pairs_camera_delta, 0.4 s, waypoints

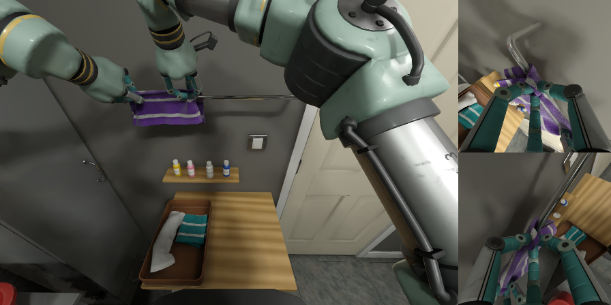R -115 -171 441, 1 34 94, 0 94 -34, 6, tips 0 -14 144, 5 4 144, -12 4 146. L -278 -166 443, 1 -5 100, 1 -100 -5, 7, tips 0 13 144, 5 -6 145, -12 -6 146. Base. Head 0 35. Camera 708, 0 -82 -58

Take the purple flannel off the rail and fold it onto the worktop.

R: position x=+1 y=-4 z=-5 rotation rx=+0.2 ry=+0.3 rz=+0.1 grip=-6 thumb thumb_x=+0 thumb_y=+11 thumb_z=-5 index index_x=-15 index_y=-10 index_z=-11 middle middle_x=+21 middle_y=-9 middle_z=-13 | L: position x=+0 y=+0 z=-6 rotation rx=-0.2 ry=-0.2 rz=-0.2 grip=-7 thumb thumb_x=+0 thumb_y=-11 thumb_z=-5 index index_x=-15 index_y=+11 index_z=-11 middle middle_x=+20 middle_y=+10 middle_z=-12 | base forward=+0 left=+0 turn_left=+0.0 | head pan=-0.1 tilt=+0.0
